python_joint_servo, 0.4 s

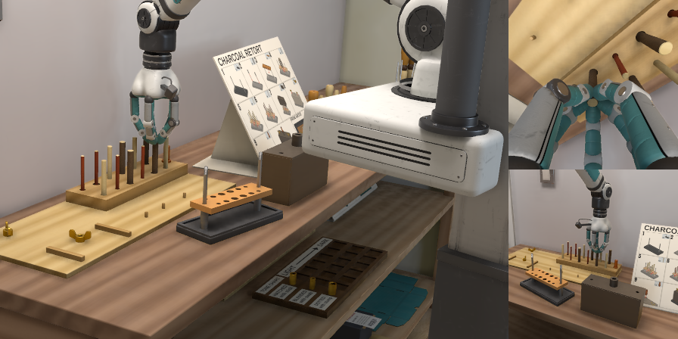R joints 3 58 71 0 51 -12, 722 -36 114, 0 0 -100, 99 16 0, 7, tips 0 -12 146, 11 -4 146, 7 9 147, -7 9 146, -12 -4 146. Torso joints 745. Base. Camera -531 1188 580, 60 -75 -29, -77 -64 6
arm.servo_j([0.055, 1.006, 1.238, -0.001, 0.892, -0.212])
arm.gripper.move(0.007)
arm.move_thumb(0.000, -0.012, 0.146)
arm.move_index(0.011, -0.004, 0.146)
arm.move_middle(0.007, 0.009, 0.147)
arm.move_ring(-0.007, 0.009, 0.146)
arm.move_little(-0.012, -0.004, 0.146)
torso.move(0.745)
base.move(0.000, 0.000, 0.000)

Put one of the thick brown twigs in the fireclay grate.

arm.servo_j([0.046, 0.856, 1.388, -0.001, 0.892, -0.203])
arm.gripper.move(0.000)
arm.move_thumb(0.000, -0.002, 0.140)
arm.move_index(-0.003, 0.001, 0.137)
arm.move_middle(-0.003, -0.003, 0.137)
arm.move_ring(0.003, -0.003, 0.137)
arm.move_little(0.002, 0.001, 0.137)
